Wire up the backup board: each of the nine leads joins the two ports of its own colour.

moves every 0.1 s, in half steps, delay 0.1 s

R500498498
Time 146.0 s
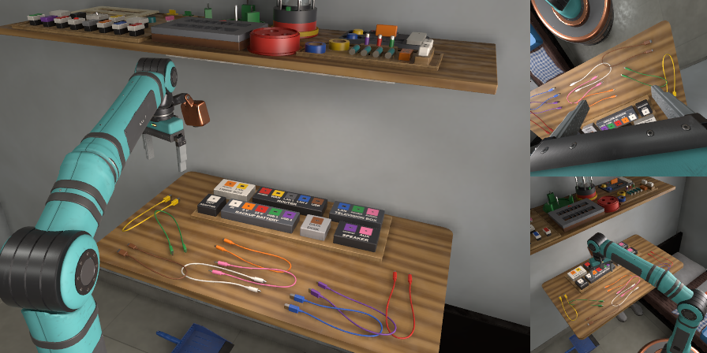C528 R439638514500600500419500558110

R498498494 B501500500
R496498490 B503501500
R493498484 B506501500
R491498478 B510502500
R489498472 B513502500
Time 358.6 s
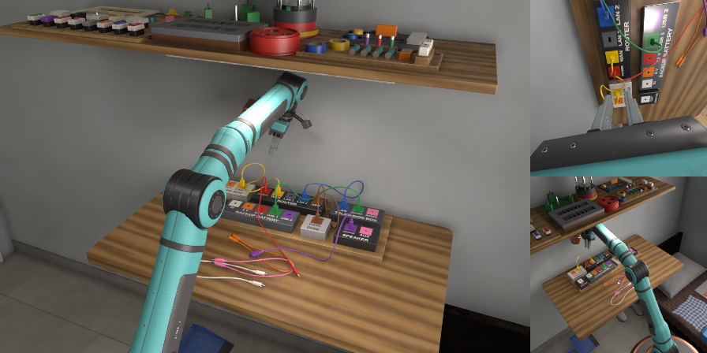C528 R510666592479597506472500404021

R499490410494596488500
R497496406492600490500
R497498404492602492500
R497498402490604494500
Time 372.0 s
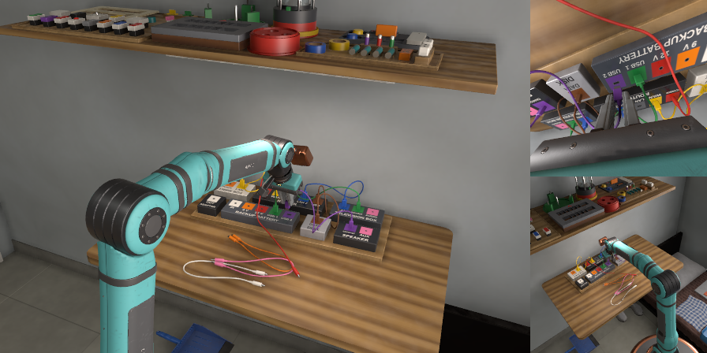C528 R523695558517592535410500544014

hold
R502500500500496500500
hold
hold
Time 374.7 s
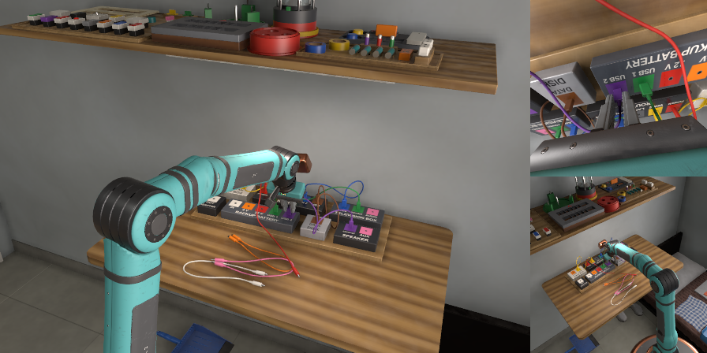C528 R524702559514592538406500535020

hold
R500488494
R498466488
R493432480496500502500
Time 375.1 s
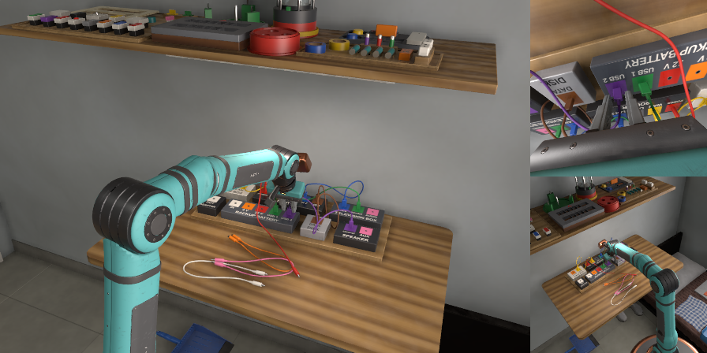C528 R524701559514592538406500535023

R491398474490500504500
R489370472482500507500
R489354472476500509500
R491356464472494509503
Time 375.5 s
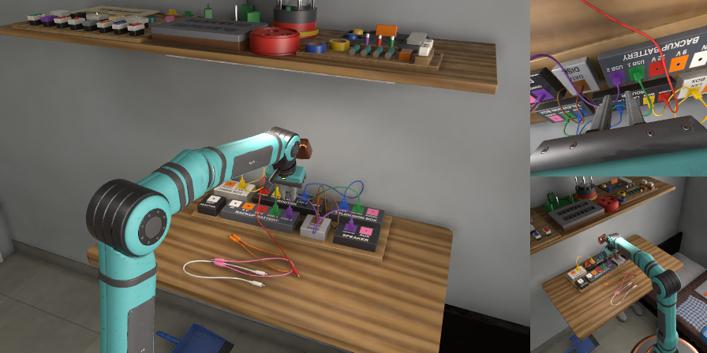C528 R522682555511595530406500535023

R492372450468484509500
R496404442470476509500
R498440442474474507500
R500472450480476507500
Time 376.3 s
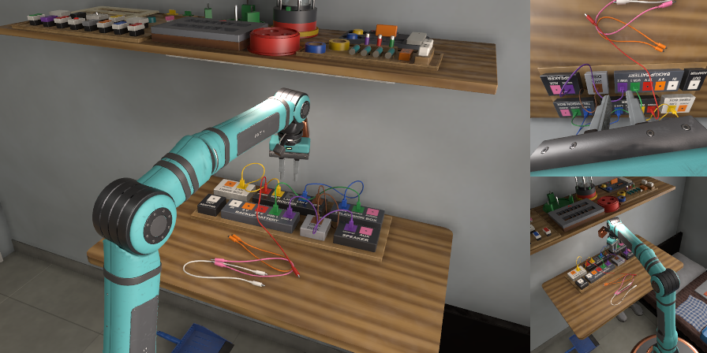C528 R522665539501600506401500510026

R503540414486454500500
R502542430492462500500
R500534452496474500500
R501532460498478500500
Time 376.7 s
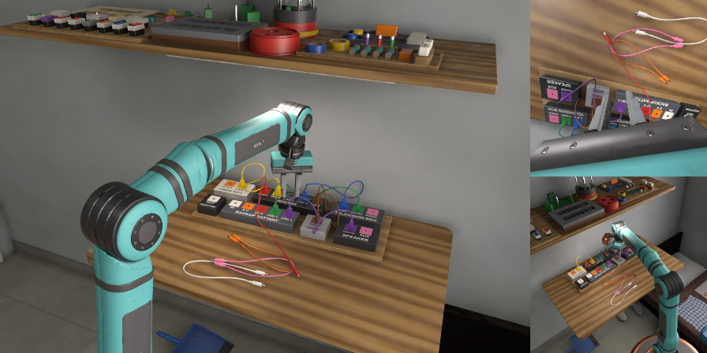C528 R522672526500600500401500487026

R500540456498476500500
R502560446494470498500
R502578436488466496500
R502578442484470495500
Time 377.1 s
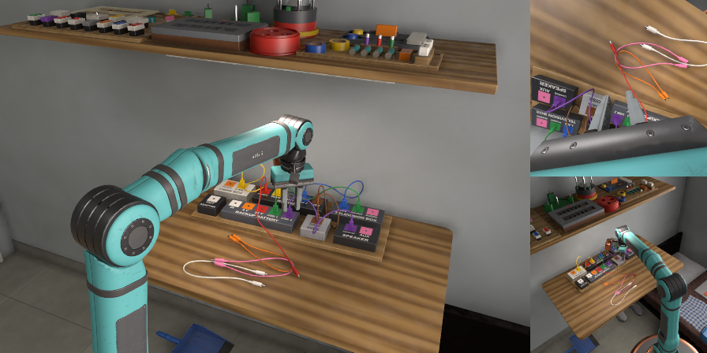C528 R523679520500600499403500474026

R500566456482478493500
R501550472484486493500
R499544478484490493500
R501558478484490493500
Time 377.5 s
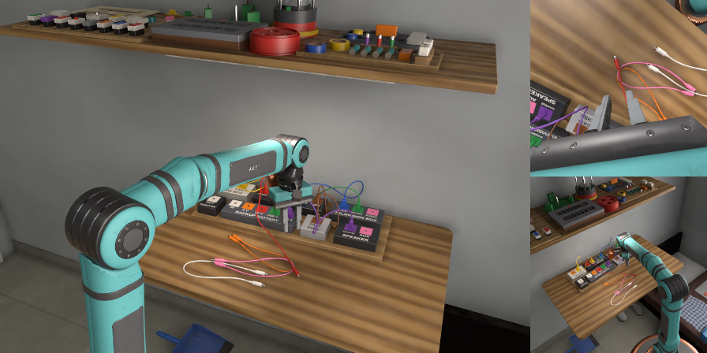C528 R523691512505599488408500461026

R503584472482490493500
R505596470484490493500
R505588474488494494500
R505562482
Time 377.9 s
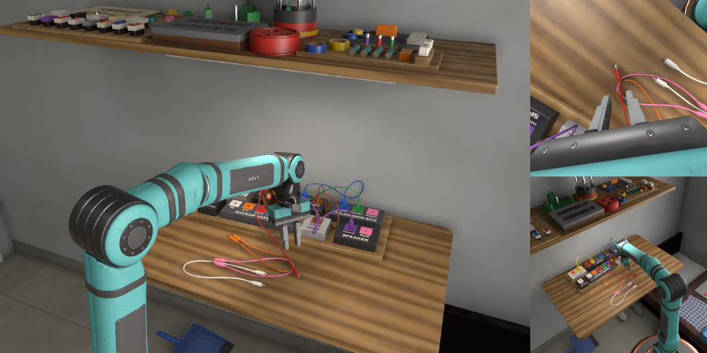C528 R524705508510597479410500456026

hold
hold
R498500498
R498498498
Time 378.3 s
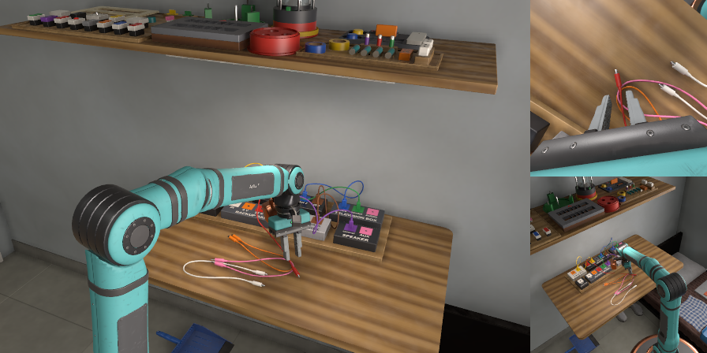C528 R524710507511597478410500456026

hold
R498494498
R500478498
R502460494
R509460478
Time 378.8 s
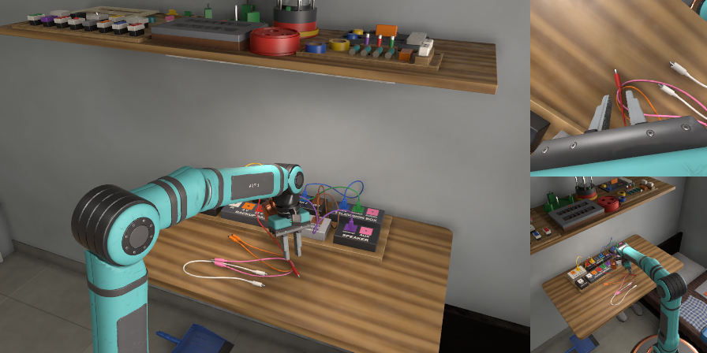C528 R525707507511597478410500456026

R519470457
R528486439
R534498431
R528508439
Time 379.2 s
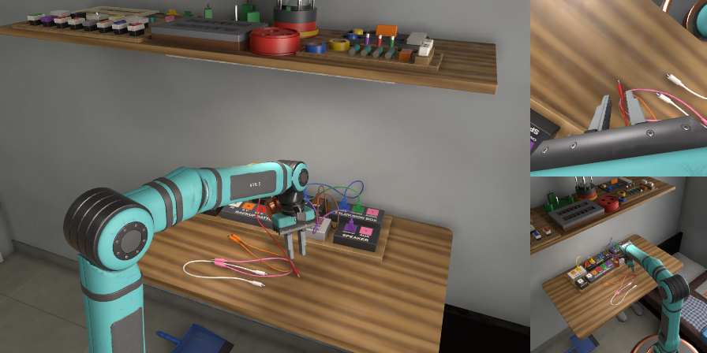C528 R528704500511597478410500456026

R520518453
R511530472
R507536482
R504542488
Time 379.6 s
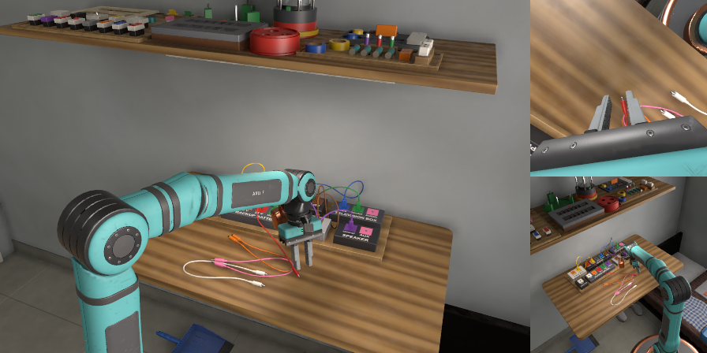C528 R531708493510597478410500456026

R504542490
R504542490
R504540492
R496528502
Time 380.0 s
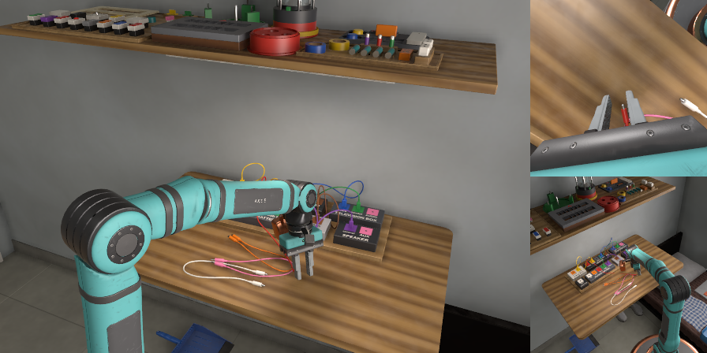C528 R532716491510597478410500456026

R491514516
R483504527
R481500533
R481498535
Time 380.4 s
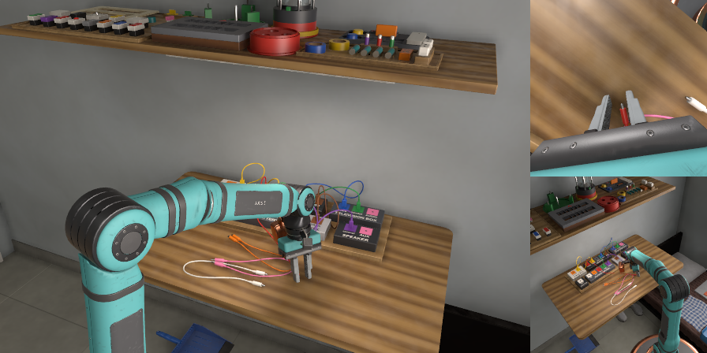C528 R530718495511597478410500456026

R481498537
R481498537
R481498533
R487498522
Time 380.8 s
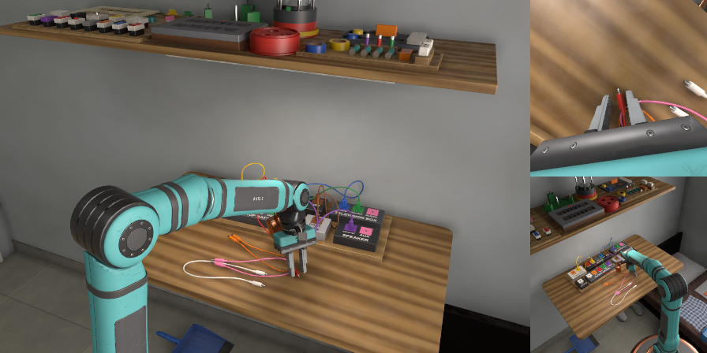C528 R528718500511597478410500456026

hold
hold
hold
R498498498500500500473
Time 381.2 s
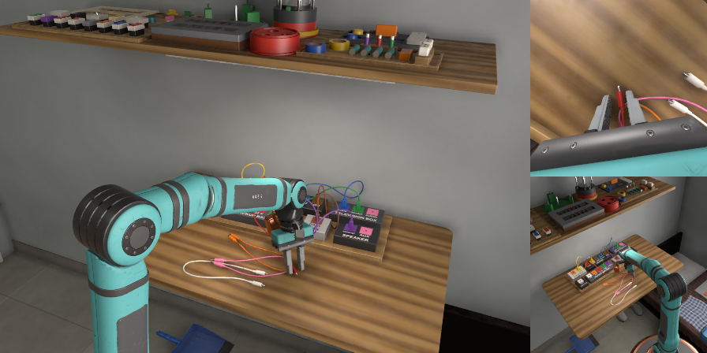C528 R527718502511597478410500456026

hold
hold
hold
R500488500
R500470500
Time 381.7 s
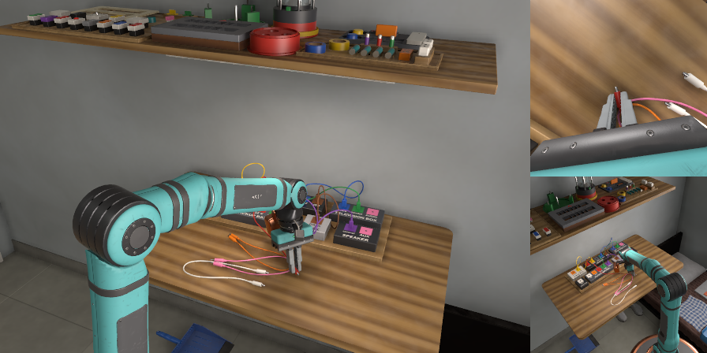C528 R527718502511597478410500456009

R500456500
R498450498
R498460498
R498476498
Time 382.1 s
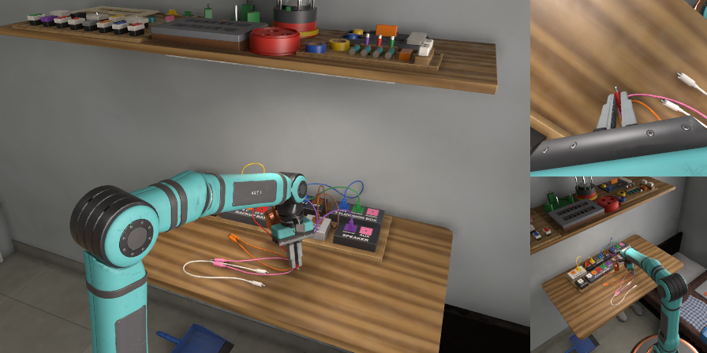C528 R527712502511597478410500456009

hold
hold
hold
R492486504504516502506
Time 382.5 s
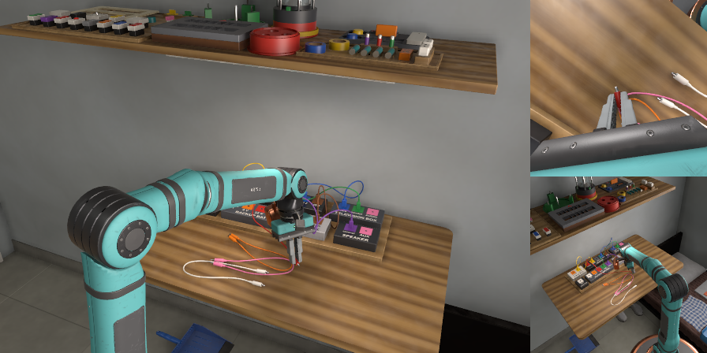C528 R527710502511597478410500456009

R484474511508536504500
R475462521514562504500
R465456529518582503500
R459456535520596501500
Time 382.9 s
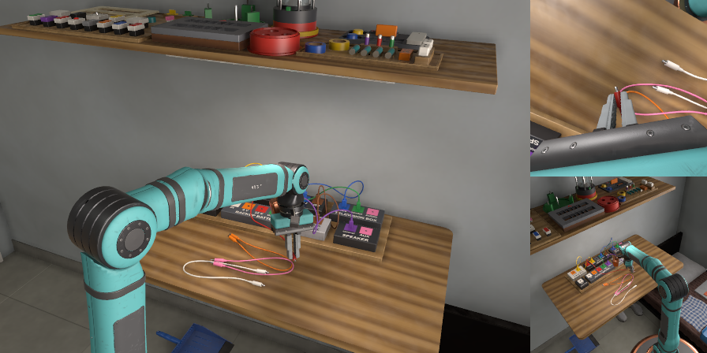C528 R524706505505598481403500477010

R455460538520602499500
R455468538520606497500
R455476538518606495500
R455480538516606493500
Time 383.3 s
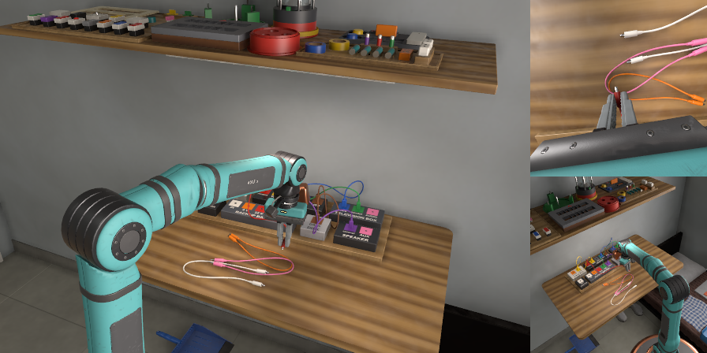C528 R516700512497600494409500541010

R455486538512606492500
R455492540510606490500
R455494540508606490500
R457496537508606488500
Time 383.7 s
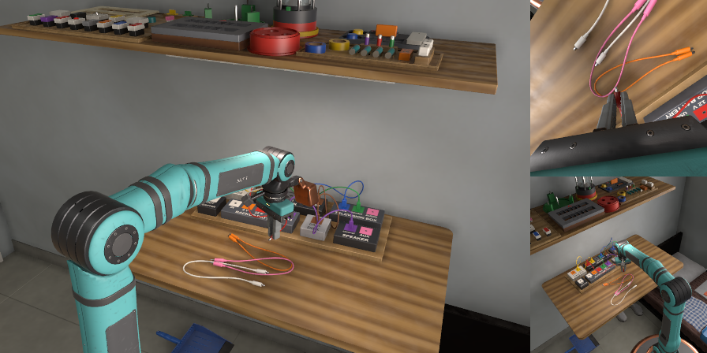C528 R510698518500600500443500582010

R457496537506606488500
R457496535502608488500
R455496538500608488500
R455496538498608488500
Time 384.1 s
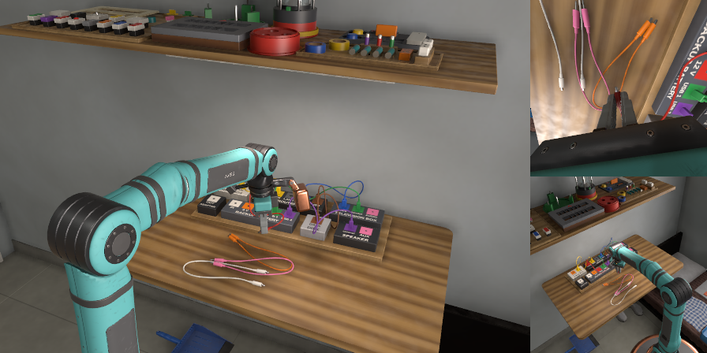C528 R503698524508600500500500600010

R455498538496606488500
R455496536494606488500
R457498537494606490500
R457496535492608490500
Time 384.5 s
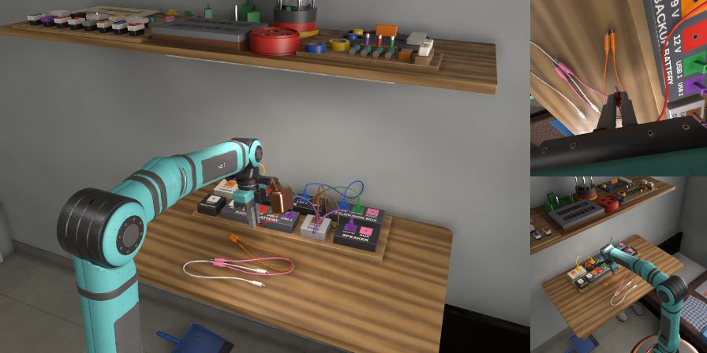C528 R495698531512599490563500577010

R457498537490608492500
R455502542486606494500
R458510547484604497500
R462524557480594497500
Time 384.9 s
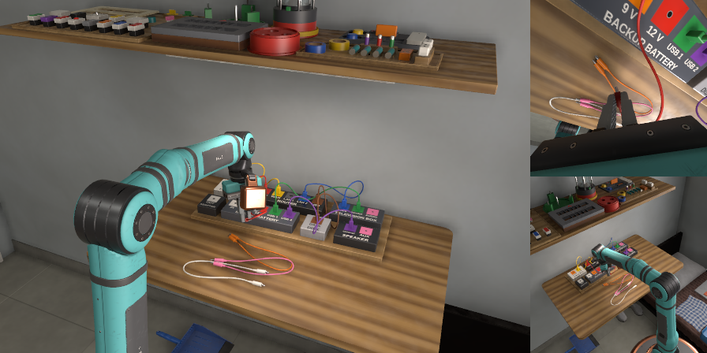C528 R488698538507597477596500527010

R470538565476580499500
R484544563478552501500
R494542552482528501500
R499528530488510502500
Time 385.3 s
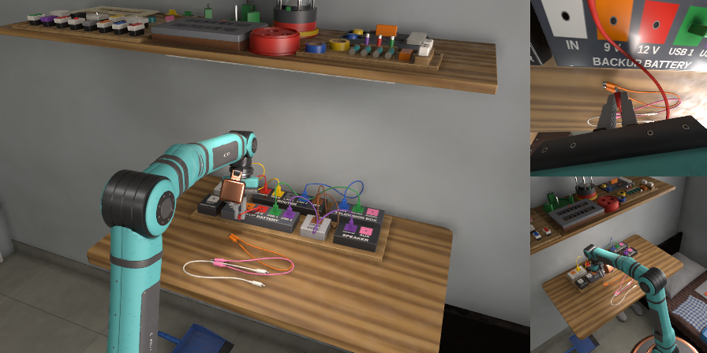C528 R484705549497593464600500491010

hold
hold
hold
hold
hold
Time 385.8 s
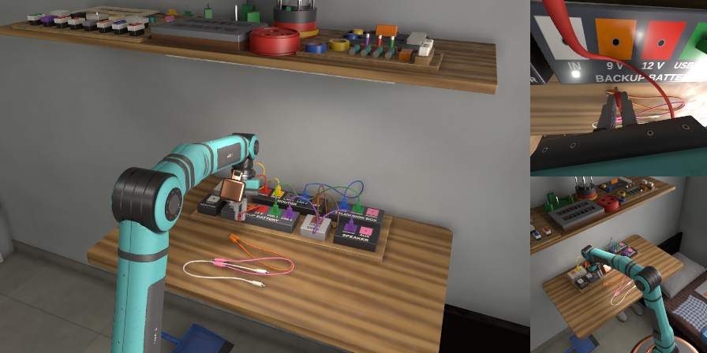C528 R484707550496592462599501490010

hold
R502498498
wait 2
R502496508500502498508
R503494516
R503492522
R503492522
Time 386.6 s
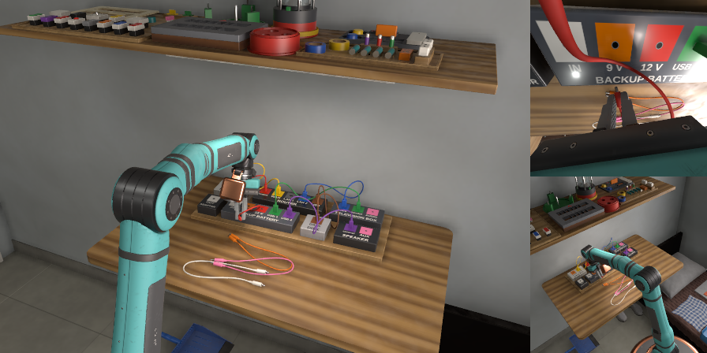C528 R485707552496592462599500489010

R503490518
R503488516
R503486518502500500508
R503486520
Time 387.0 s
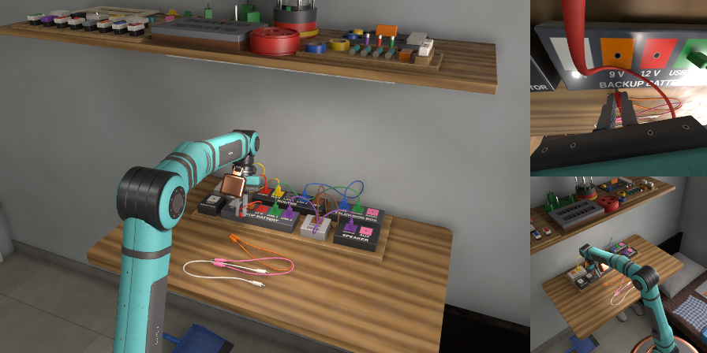C528 R485705555496592461599500489010

R502486508
R500484494
R500472488
R500460488
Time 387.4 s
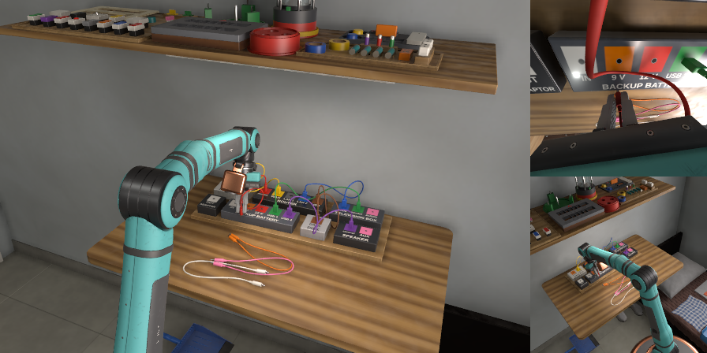C528 R485704557496592462599500489010

R500464492
hold
hold
hold
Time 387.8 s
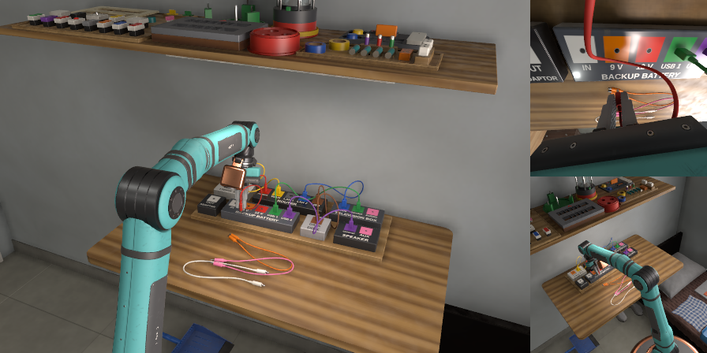C528 R485699556496592462599500489010

hold
R510492504502486500490
R520488511504472500500
R541482527504448500500
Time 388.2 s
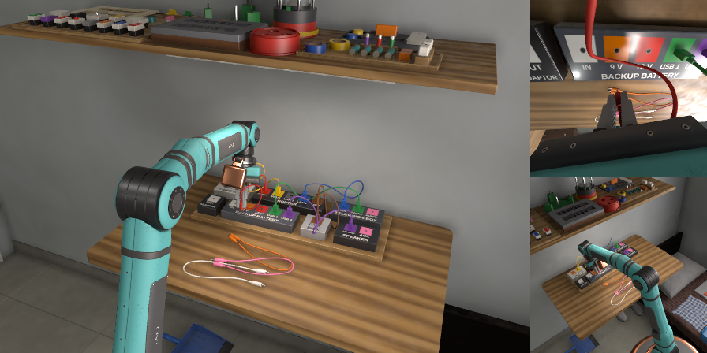C528 R486698557498593462600500495009

R555482538502434500500
R568486548494430498500
R570496548488438496500
R557510542488456494500
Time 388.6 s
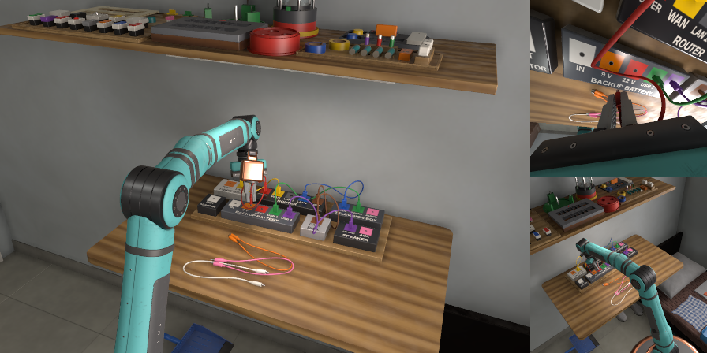C528 R496696564512592462595500531009

R543520529492474496500
R525516515
hold
R504500500
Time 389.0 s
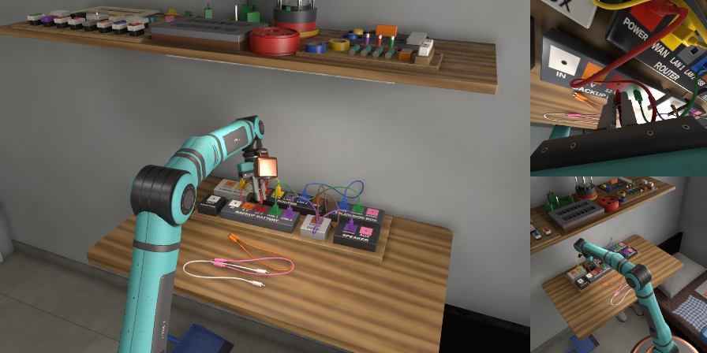C528 R501699568518590461591501542009

hold
hold
R502508496502500500500
R502518496
R502522494
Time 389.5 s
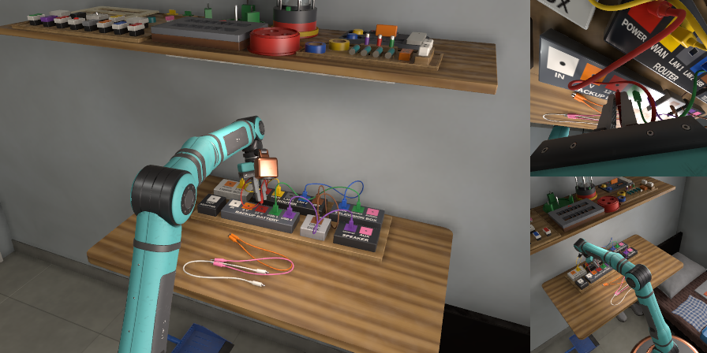C528 R502700568518590461591500542009

R502520496
R502520496502500500500
R502524496
R502528494504500502500
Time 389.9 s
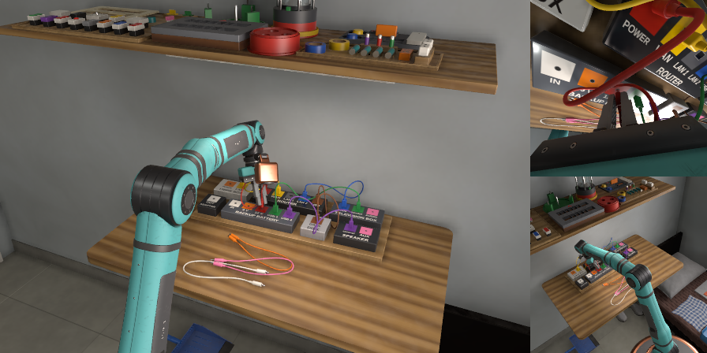C528 R502703567518591461591500542009

R502532494
R502528494
hold
R502510496
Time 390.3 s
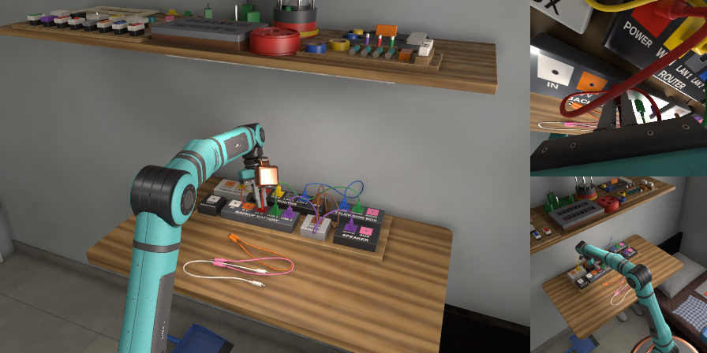C528 R502705567518591463591499542009

R500498498498500500500
R500496498
hold
hold
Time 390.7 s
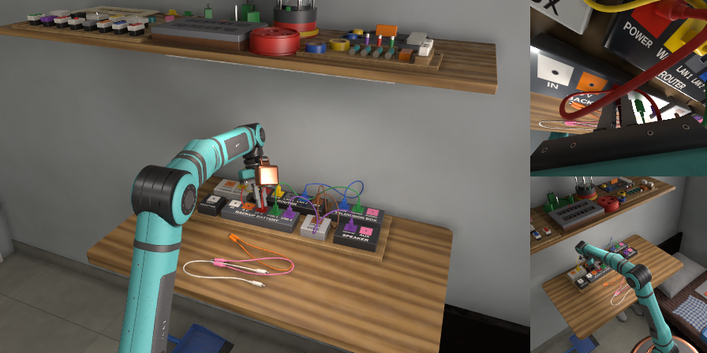C528 R502705567518591462591500542009

hold
R500496498500500500510
R500496498500500500509
hold
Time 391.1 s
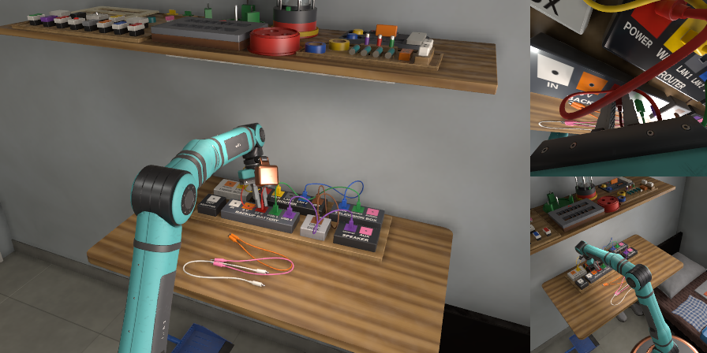C528 R502705567518591462591500542018

hold
R498484500
R496464506
R494432512504500502500
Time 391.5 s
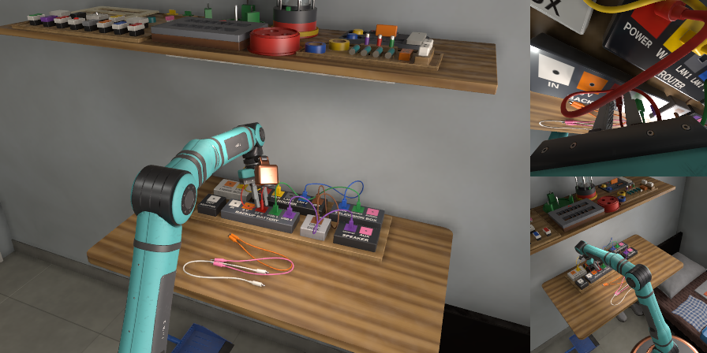C528 R502704568518591462591500542018

R493400518510500504500
R491374518516500507500
R491356518520500509500
R490354510524498511524
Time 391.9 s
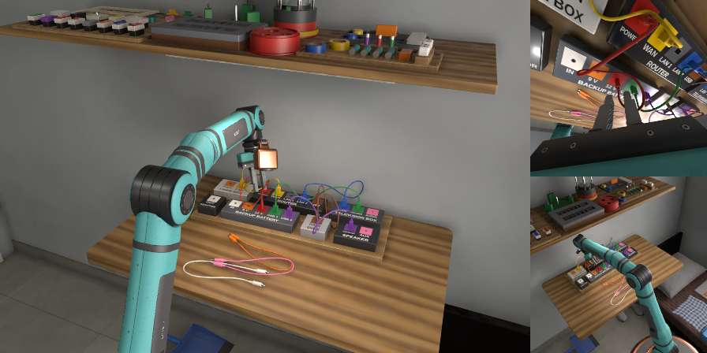C528 R500688571515593467591500542018

R490360500526496513500
R491384470529488515500
R492416434529478515500
R494458396531468517500
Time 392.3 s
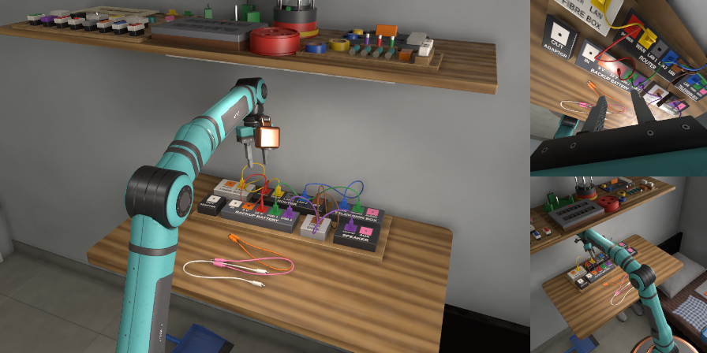C528 R499666569508598484588500547042

R496496370529462519500
R495534364527462517500
R496570372521464515500
R496598388514468512500
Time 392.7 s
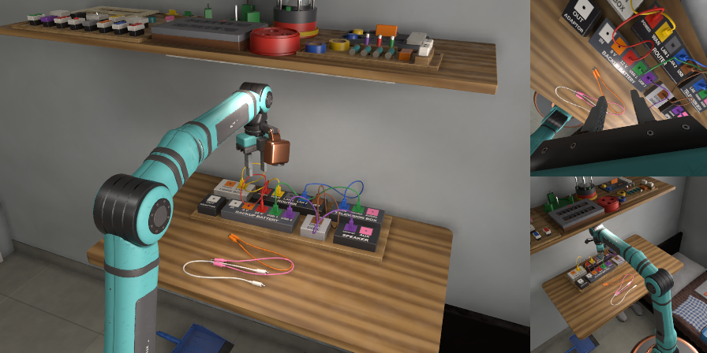C528 R498668548500600500576500564042

R495616406510472510500
R496630428506478506500
R494640452504486504500
R491644474502492502500
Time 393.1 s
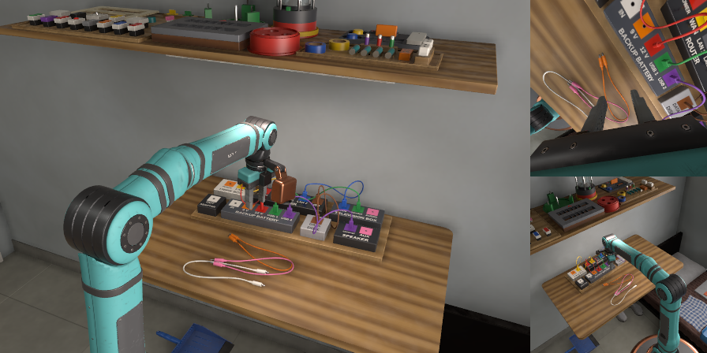C528 R497686536495600505567500574042

R492644490
R492628498
R494606500
R492574502
